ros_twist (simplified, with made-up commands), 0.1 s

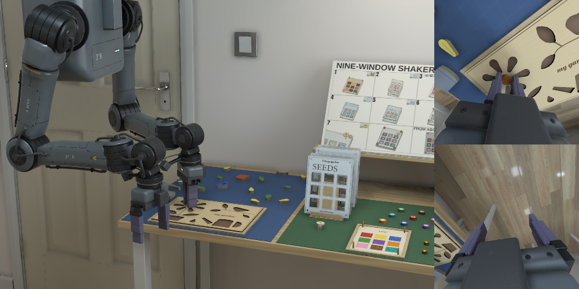R 300 -280 65, 0 0 -100, -34 -94 0, 94. L 306 65 21, -1 0 -100, 61 -80 -1, 22. Base. Camera 835 -1777 720, -23 94 -26, 97 23 0

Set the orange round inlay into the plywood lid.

right_twist: {linear: {x: 0.000, y: 0.000, z: 0.000}, angular: {x: 0.00, y: 0.00, z: 0.00}}
right_gripper: {position: 0.094}
left_twist: {linear: {x: 0.000, y: 0.000, z: 0.000}, angular: {x: 0.00, y: 0.00, z: 0.00}}
left_gripper: {position: 0.037}
cmd_vel: {linear: {x: 0.000, y: 0.000}, angular: {z: 0.00}}
